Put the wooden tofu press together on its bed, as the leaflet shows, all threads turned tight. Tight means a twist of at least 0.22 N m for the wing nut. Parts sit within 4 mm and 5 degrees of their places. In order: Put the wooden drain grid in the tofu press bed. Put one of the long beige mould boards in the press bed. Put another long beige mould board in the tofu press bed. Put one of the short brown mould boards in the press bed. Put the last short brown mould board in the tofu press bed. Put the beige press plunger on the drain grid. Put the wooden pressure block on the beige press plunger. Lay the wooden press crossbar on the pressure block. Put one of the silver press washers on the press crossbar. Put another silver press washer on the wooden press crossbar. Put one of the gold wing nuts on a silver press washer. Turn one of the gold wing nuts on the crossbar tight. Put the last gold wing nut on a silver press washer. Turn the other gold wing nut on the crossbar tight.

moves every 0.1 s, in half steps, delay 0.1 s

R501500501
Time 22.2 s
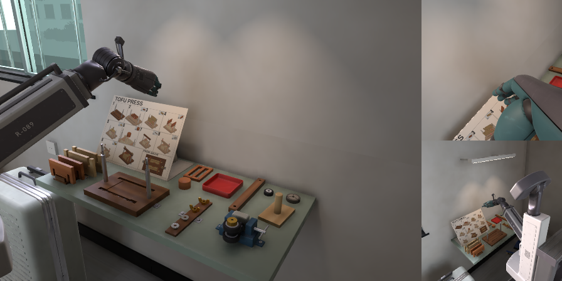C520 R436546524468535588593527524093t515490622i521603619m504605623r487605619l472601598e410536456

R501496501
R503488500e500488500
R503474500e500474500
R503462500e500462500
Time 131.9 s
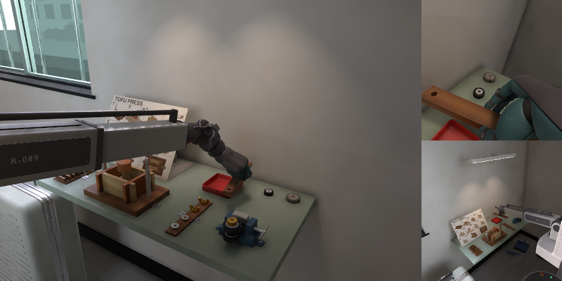C520 R519619498513591538595499470025t515527622i524567623m506567623r492528566l483531557e471571464

R413416517500458503500
R412418515501456501500r500501497l501500500
R409420515501454501500
R405426514501454501500
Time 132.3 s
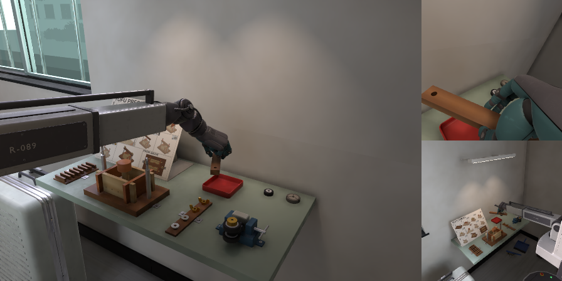C520 R499601502499592540600500502025t515527622i524567623m506567623r492529565l483531556e458555457

R399436508501454501500
R391448502501454501500
R386464493500452503500
R383478488500452503500
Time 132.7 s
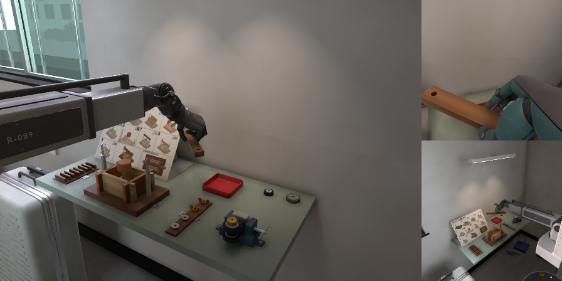C520 R474589502486592537593500536025t515527622i524567623m506567623r492529564l483531556e445545448

R383488482501452501500
R382496481501454501500
R380500479500454503500
R382502478500454503500
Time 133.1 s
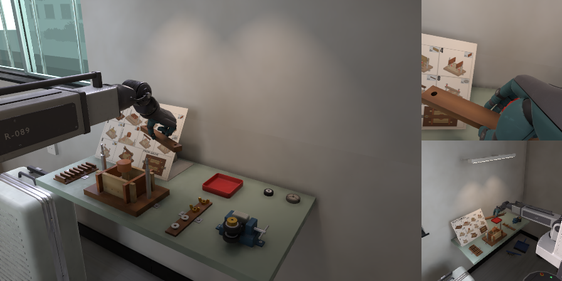C520 R444588497473592529572499569025t515527622i524567623m506567623r492529564l483531556e431544439

R383504479500454503500
R393510481499458501500
R427526487499472501500
R463540494500486503500
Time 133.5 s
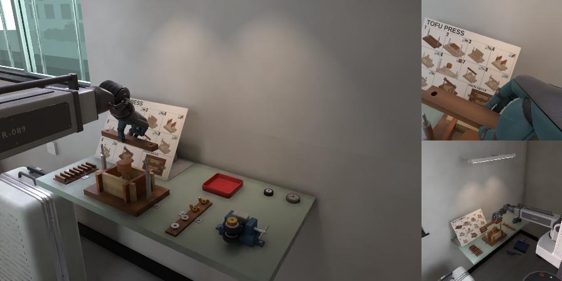C520 R425591494467592521554500584025t515527622i524567623m506567623r492529564l483531556e420546434

R490528498500494503500
R500510500
hold
hold
hold
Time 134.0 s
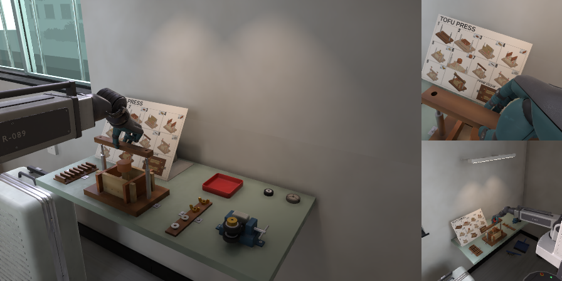C520 R423594493465592521551500586025t515527622i524567623m506567623r492529564l483531556e420549434

hold
R504500499
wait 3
Rt503513497i499493499l501500503
hold
hold
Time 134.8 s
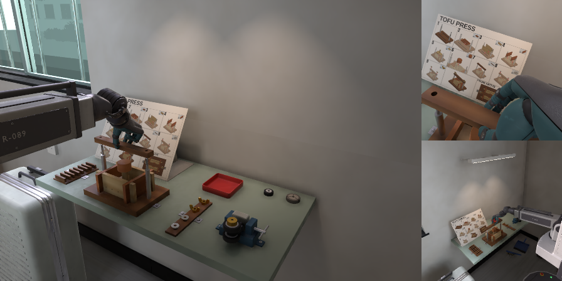C520 R423594493465592521551500586025t515527622i524567623m506567623r492529564l484531557e420549434

R504498501t501513496
hold
hold
R501500499
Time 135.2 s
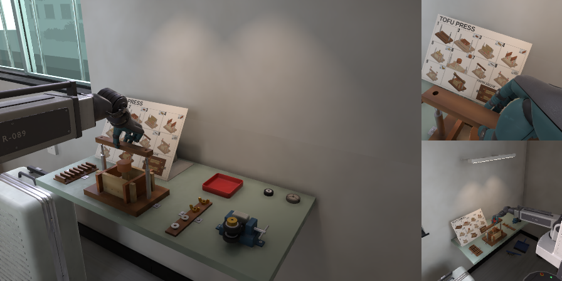C520 R423594493465592521551500586025t516527622i524567623m506567623r492529565l484531557e420549434

hold
hold
hold
R503504500503498500500
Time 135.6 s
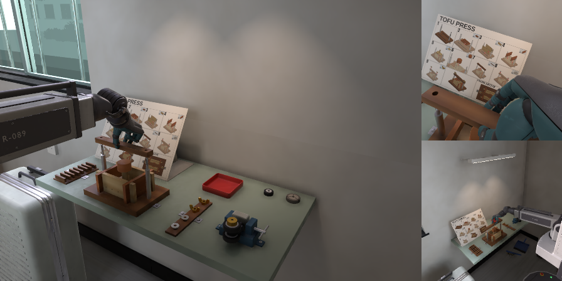C520 R423594493465592521551500586025t516527622i524567623m506567623r492529565l484531557e420549434

R501508499506498500500
hold
R503502500
R503506500
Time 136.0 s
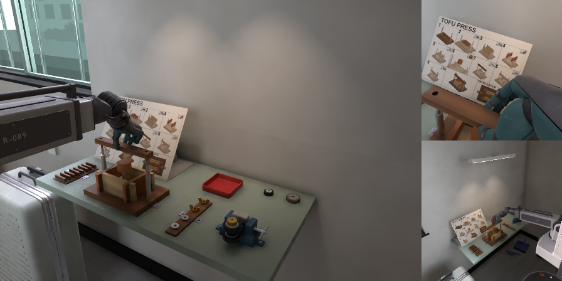C520 R423595493465591523551498586025t516527622i524567623m506567623r492529565l484531557e420550433

R503508500
R503510500
R503510500
hold
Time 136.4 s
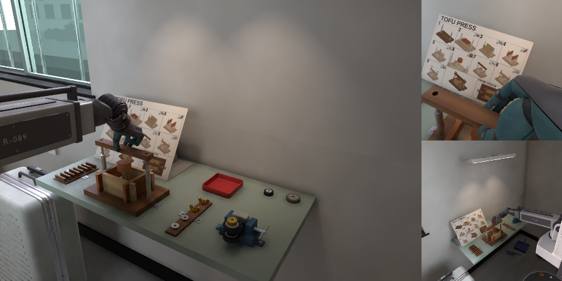C520 R423598493465591522551498586025t516527622i524567623m506567623r492529565l484531557e420552433

hold
hold
R501510499
R501522499
R503520500
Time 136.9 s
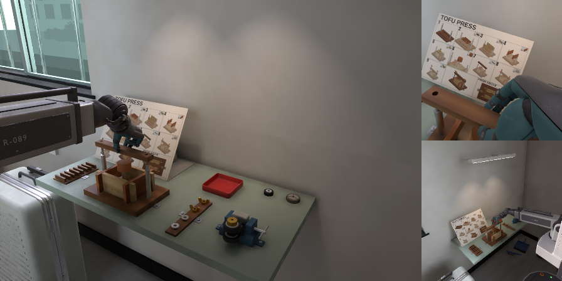C520 R423599493465591523551498586025t516527622i524567623m506567623r492529565l484531557e420554433

R503516500
R503512500
R503510500
R503506500
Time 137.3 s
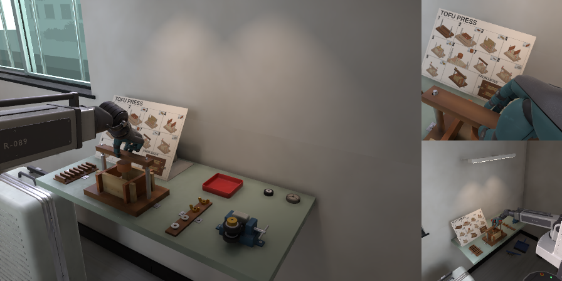C520 R423603493465591523551498586025t516527622i524567623m506567623r492529565l484531557e420557433

hold
hold
R501512499501500499500
R501520499
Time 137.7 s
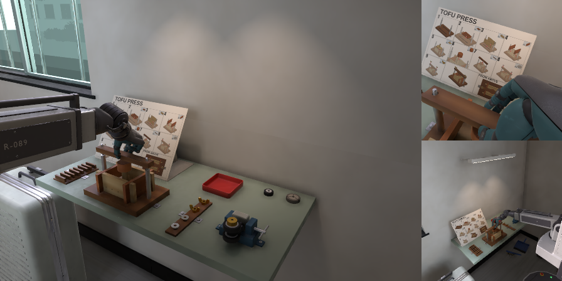C520 R423604493465591523551498586025t516527622i524567623m506567623r492529565l484531557e420558433

R503516500
R503508500
hold
hold
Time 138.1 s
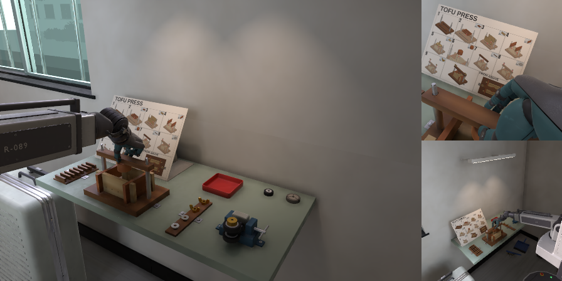C520 R423607493466591523551497586025t516527622i524567623m506567623r492529565l484531557e420560433

hold
Rt498490500i500502500m500502499l499500503
Rt498489500
Rt498489500i499502500m501502499
Rt498492500i499502500m501503500
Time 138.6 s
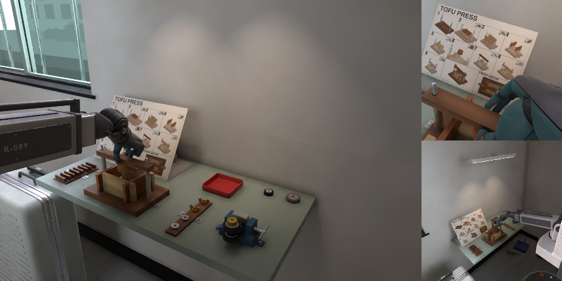C520 R423607493466591523551497586036t514518622i524569623m506569622r492529564l482531559e420560433

Rt499497500i499502500m500504501
Ri499502500m499505501l501499501
Ri499502500m499505501
Ri499502500m498504501
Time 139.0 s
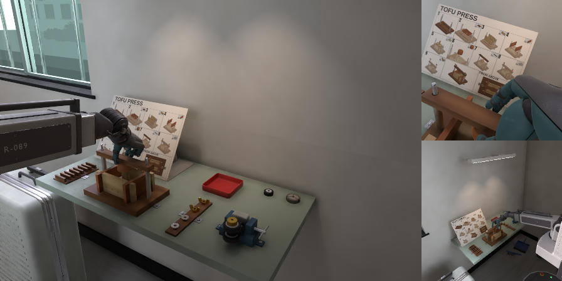C520 R423607493466591523551497586043t513515622i522571623m506574623r492529564l482530559e420560433

Ri499502500m498503500l501500502
Ri499502500
Ri499502500
Ri500502500
R503496500t502503500i503498500m502499500r499502514l500503511
R503472500t502506500m502496500
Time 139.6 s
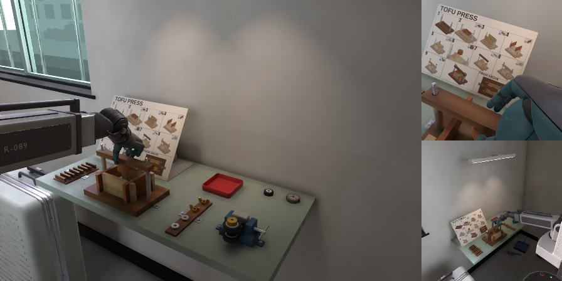C520 R423607493466591523551497586046t513515622i521575623m504577623r492529564l482530560e420560433

R504442499m502496500
R514416497499498499500t501505500m501496500l501501503
R530404494497496497500t501502500i500499500m501500500
R560418487495494491500t501506498i499496499m500498499r500500498l501499499
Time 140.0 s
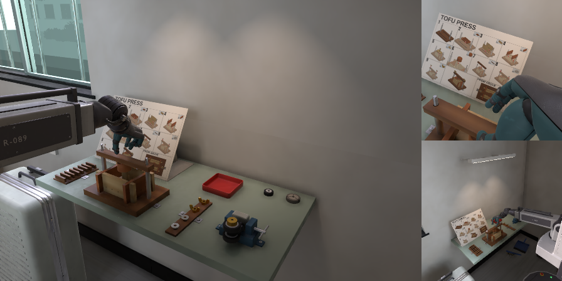C520 R426590492467592522549497587036t515521622i524572623m506573623r491531578l481532570e422546433

R587442481493492487500t500502500i500500499m500499500r500501500l501500500
R604472475493490484500i500501500r500501500
R607500470492488483500r500500501
R601526461492488483500
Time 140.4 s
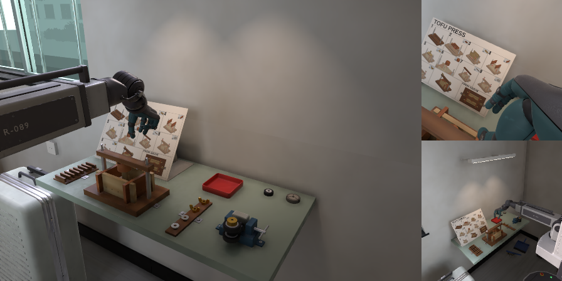C520 R444582487475596515544497590033t515523622i524572623m506572623r491532578l482532570e438538431

R591546454492490483500l500500501
R576562446492490486500
R561576442492492486500
R551582440493492487500
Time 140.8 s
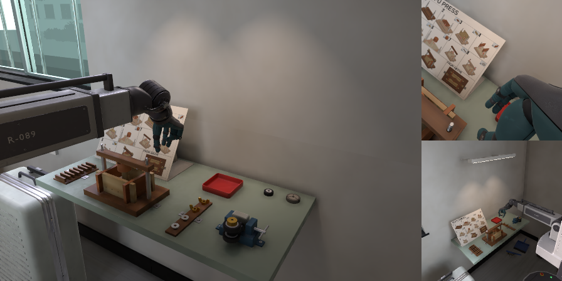C520 R463594476485599508536498593034t515523622i524572623m506572623r491531579l482532571e449547424

R546586442493492487500r500500499
R544586441495494489500
R544586441493494490500
R541586444493494490500
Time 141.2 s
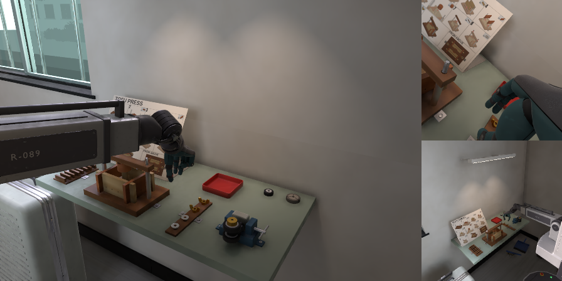C520 R473613463494600503530499595034t515523622i524572623m506572623r491532578l482532571e455562414

R536584451495494489500
R523572469
R510554487
R503528497
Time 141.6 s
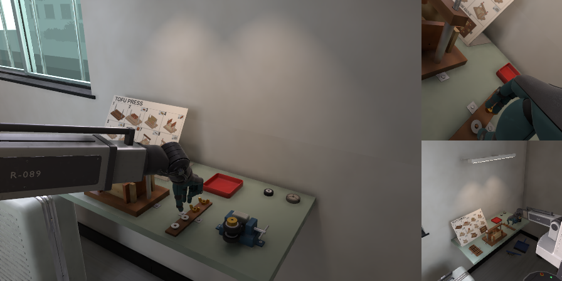C520 R480630454499600501527500596034t515523622i524572623m506572623r491532578l482532571e459574410

R503508500
hold
hold
R501512501
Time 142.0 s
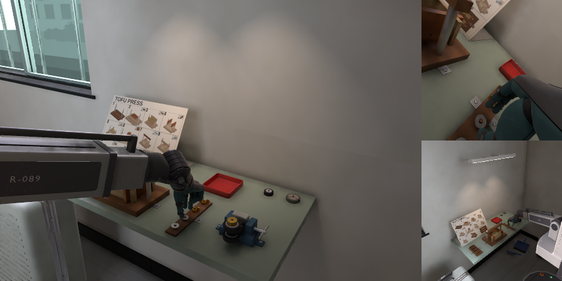C520 R480632454499600500527500596034t515523622i524572623m506572623r491532578l482532571e459575410

R501526501
R501530501
R501526501
R501516501
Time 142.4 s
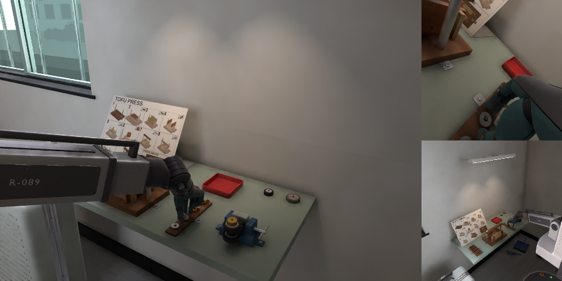C520 R480638454499600500527500596034t515523622i524572623m506572623r491532578l482532571e459580410

hold
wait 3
Rt500504500i500495500m500497500
Rt500507500i500493500m500494500
Rt500510500i500493500m500491500
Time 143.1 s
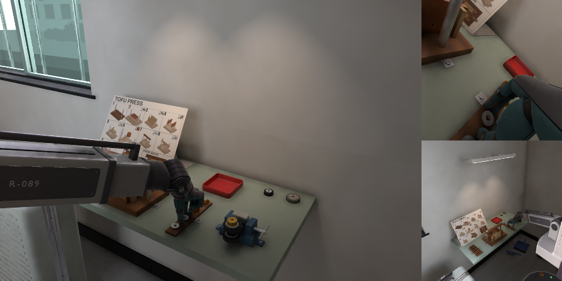C520 R480639454499600500527500596027t515526622i524568623m506569623r491532578l482532571e459581410

Rt500505500i500493499m500496500
Rt500504500m500496500
Rt500502499i500497500m500500499
Rt501507497i499496499m500497499r500499497l501500498
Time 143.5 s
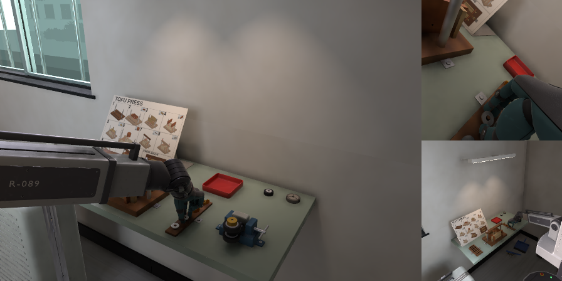C520 R480639454499600500527500596018t515531622i524564623m506564622r491532578l482532571e459581410

Rt502512496i499494499m500496499r500499496l502499496
Ri499493499m500496499r500499496
Ri499492499m500496499r500499496l502499496
Rt501511497i498491498m500495498r500499496l502500496
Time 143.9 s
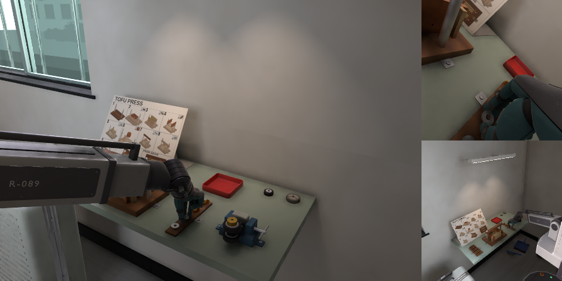C520 R480639454499600500527500596015t515532621i524564623m506563622r492530575l483531566e459581410

Rr500499496l501499496
Rt502511496r500499496l501499496
R499484501t502508497i499495499m499498499r500499496l501499496
R497454503r500499496
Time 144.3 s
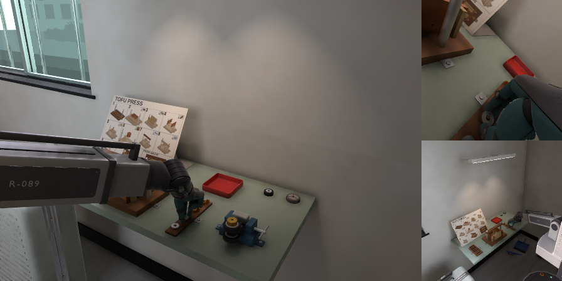C520 R480637454499600500527500596016t514532622i523563623m506562622r492529570l484530561e459579410

R490426510r500499496l500501498
R476406521t502508498i499494499r500499496
R457400536
R444408548t502509497i499492498m500497499r500500497l500501499
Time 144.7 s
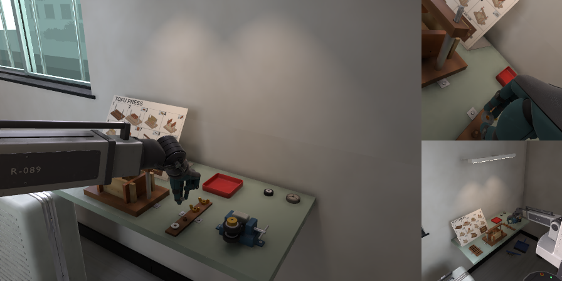C520 R474618458500600500527500596016t515532622i523564623m506562622r492528567l483530558e453563413

R434418555t502511497m500496499r500500497
R430422559t502512496
R430424559r500501497l501500500
R431426558500498500500
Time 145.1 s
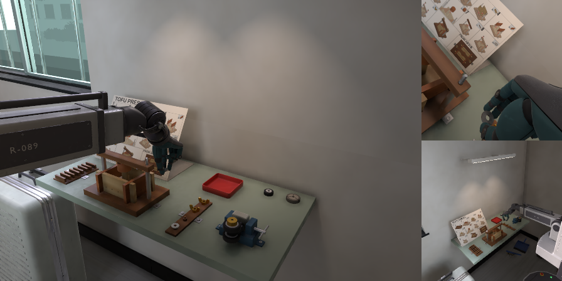C520 R459600471500600500527500596015t515532622i524564623m506562622r492528565l483531557e441549423

R444450546
R467492529
R486516514
R496514507
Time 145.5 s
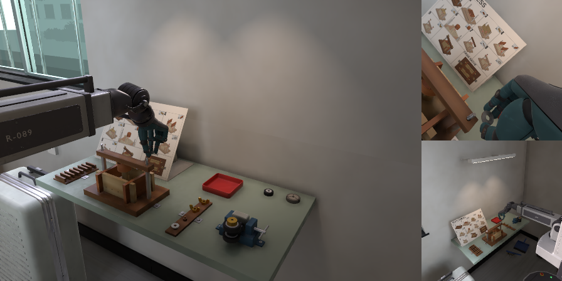C520 R450595478500600500527500596015t515532621i524564623m506562622r492529564l483531557e434545429

R500506503
hold
hold
R496506501
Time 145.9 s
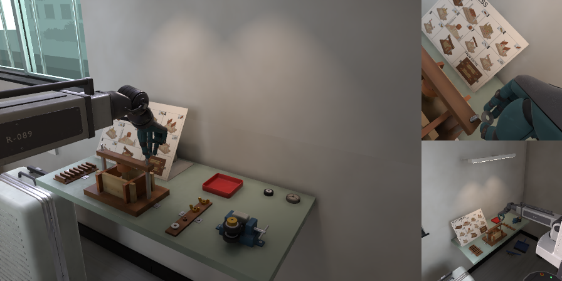C520 R449596479500600500526500596015t515532621i524564623m506562622r492529564l483531557e433546429

R490510504
R489510503t501511496i499492498
R491510503
R494506503
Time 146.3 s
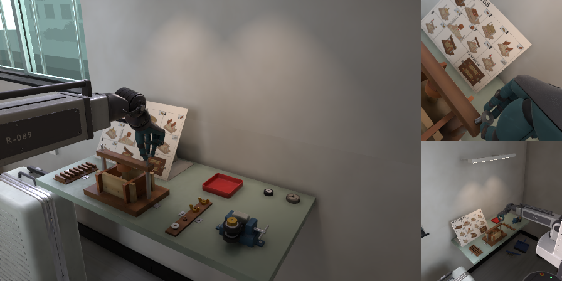C520 R447598479500600500526500596015t515532621i524564623m506562622r492529564l483531557e431547430

R499502501
hold
Rt501507498i499494499m500497499
hold
R503502500t502507498
